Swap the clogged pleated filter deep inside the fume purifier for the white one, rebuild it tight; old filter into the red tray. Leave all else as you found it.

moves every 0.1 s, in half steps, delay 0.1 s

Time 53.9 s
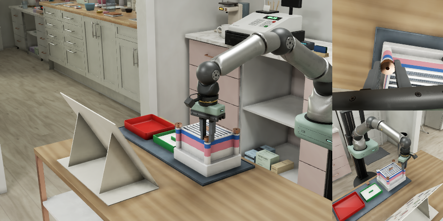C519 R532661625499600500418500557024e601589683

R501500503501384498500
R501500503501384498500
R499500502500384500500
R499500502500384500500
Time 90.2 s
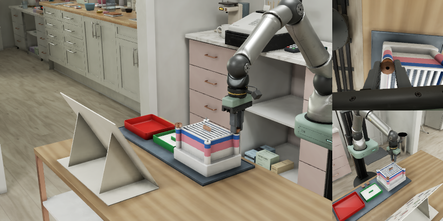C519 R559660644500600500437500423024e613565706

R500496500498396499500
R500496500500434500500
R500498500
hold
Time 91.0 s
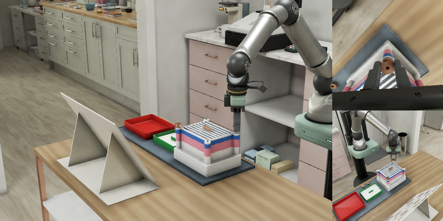C519 R559658644500600500492500400024e610566710

R474478546500534500500
R460486569500550500500
R453490583500562500500
R448494590500566500500
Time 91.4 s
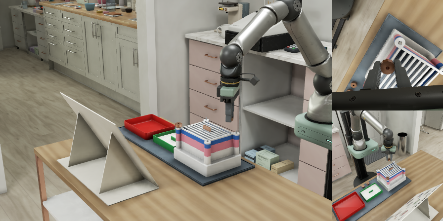C519 R552653656500600500463500407024e613563714

R448498592500566500500
R448504592503564499500
R446508591503564499500
R446514590500566500500
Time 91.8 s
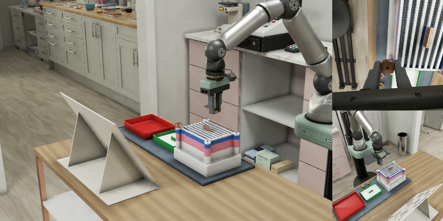C519 R540653676500600500423500436024e612562719

R448518592499566502500
R450524591502566501500
R450528586502564501500
R450538585500564500500
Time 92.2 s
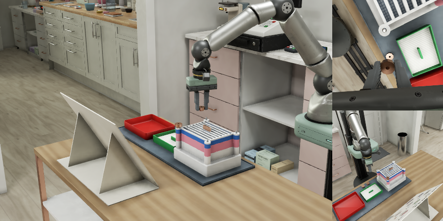C519 R529658696500600500402500482024e608564723

R453546581500564500500
R457556576500566500500
R462566567501566503500
R468580557501564503500
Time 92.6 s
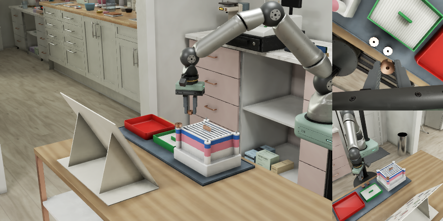C519 R519669713500600500405500532024e600570726

R474588544500562500500
R482584528500558500500
R491572514500548500500
R498552506502528501500
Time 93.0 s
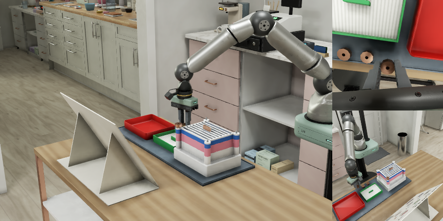C519 R514687722500600500429500571024e591579726

R499532502502512501500
R501514498
R501506498
hold
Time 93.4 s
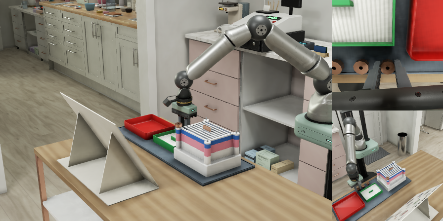C519 R514693722500600501436499577024e588583725

hold
R500504500498500499514
hold
hold
R501498498
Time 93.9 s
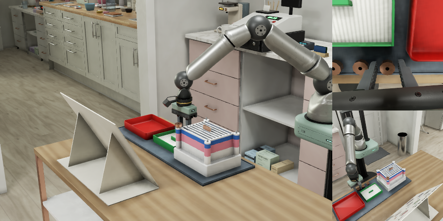C519 R514694722500600500436500577038e588584725

R500486500
R500464500
R499446489500518500500
R498442470500550500500
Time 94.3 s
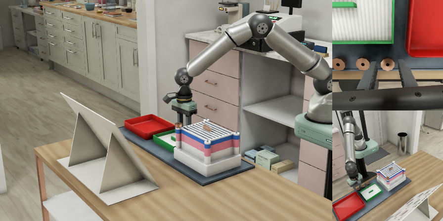C519 R514688722500600500438500578038e589582725

R495440447500580500500
R493440428500600500500
R490440412502610501500
R490446406501612498500
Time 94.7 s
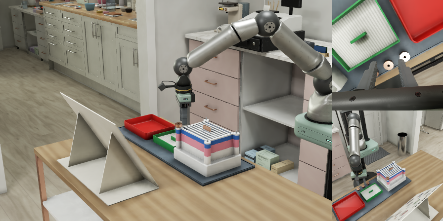C519 R513675709500600500496500600038e594578716

R490450404500612500500
R490452406500612500500
R491452402500614500500
R490456404500614500500
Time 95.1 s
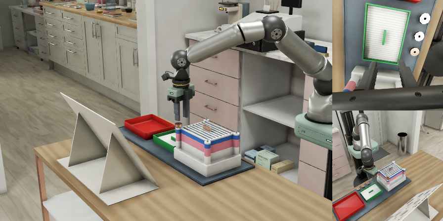C519 R510664688500600500573500568038e597581701

R491460402500610500500
R490464404500606500500
R490476416500592500500
R493490441500568500500
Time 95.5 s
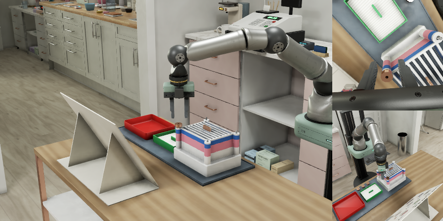C519 R508655667500600500600500494038e596589689

R497500465499542502500
R498500487499518502500
hold
hold
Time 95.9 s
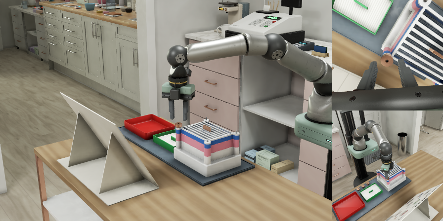C519 R508654660500600500594500467038e594594686

hold
R500516500
R500532500
R500534500
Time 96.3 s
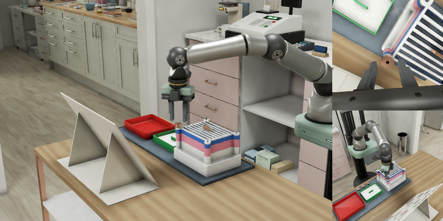C519 R508657660500600500595500468038e594595686

R500526500
R500516500
hold
hold
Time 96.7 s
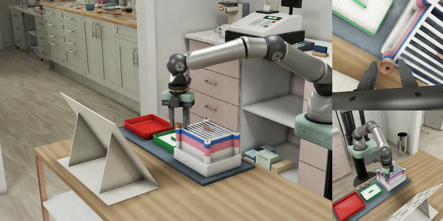C519 R508662660500600500595500468038e594596685

R500498500500500500462
hold
hold
R500500500
R500500500500492500500
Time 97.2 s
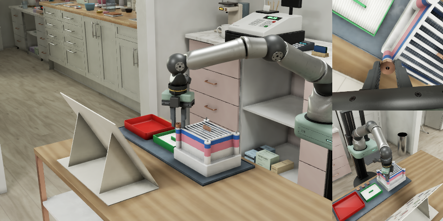C519 R508661660500600500595500468026e594596685

R500500500500452500500
R500500500500408500500
R500500500500388500500
R500500500500386500500
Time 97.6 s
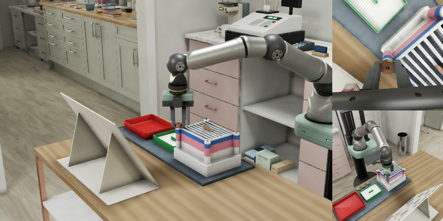C519 R508661660500600500600500503026e594595686

R500500500500386500500
R500500500501386498500
R500500500501384498500
R500500500501386498500
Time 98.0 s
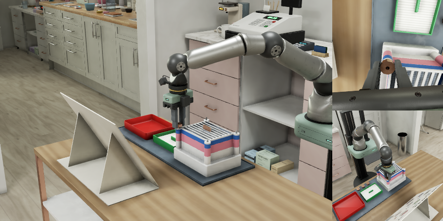C519 R508661660500600500562500578026e593593690

R500500500500386500500
R500500500500384500500
R500500500500386500500
R500500500500386500500
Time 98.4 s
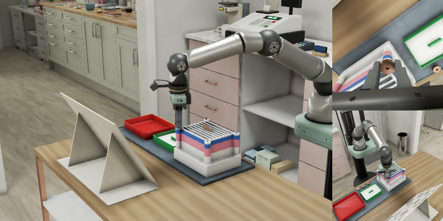C519 R508661660499600500480500598026e591592694

R500500500501384498500
R500500500501384498500
R500500500500386500500
R500500500498386499500
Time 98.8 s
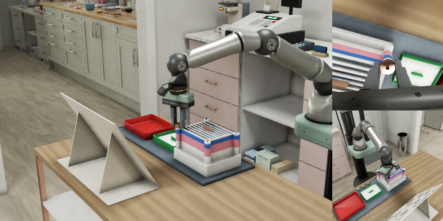C519 R508661660500600500412500547026e589592697

R500500500498386499500
R500500500500386500500
R500500500500384500500
R500500500500384500500
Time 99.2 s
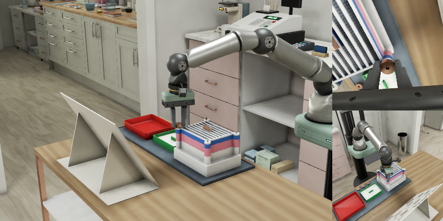C519 R508661660500600500407500463025e588592701

R500500500500386500500
R500500500500386500500
R500498500500386500500
R500496500500394500500
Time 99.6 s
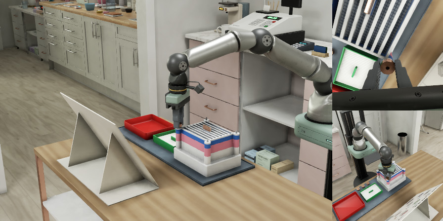C519 R508661660500600500469500405025e586593705

R500496500500432500500
hold
hold
hold
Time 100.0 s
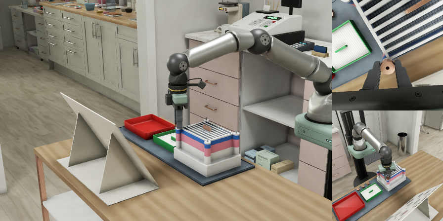C519 R508661660500600500520500402025e585594707

R500498500500548500510
R500500500500596500508
R502500501500612500500
R502502501501614498500e511496479
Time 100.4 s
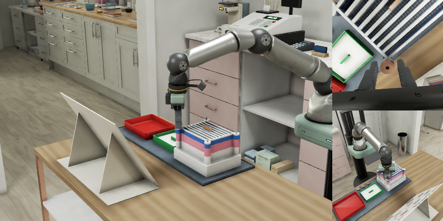C519 R508661660500600500484500401035e586593705

R500502500500616500500
R501502498500614500500
R500500500500614500500
R499500502500614500500
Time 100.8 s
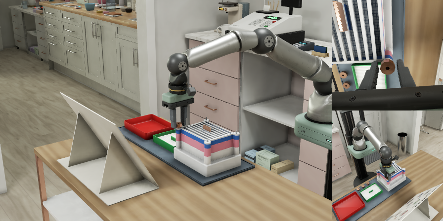C519 R508661660500600500414500448033e588592701

R500500500500614500500
R500500500501614498500
R501500498501612498500
R500500500500614500500
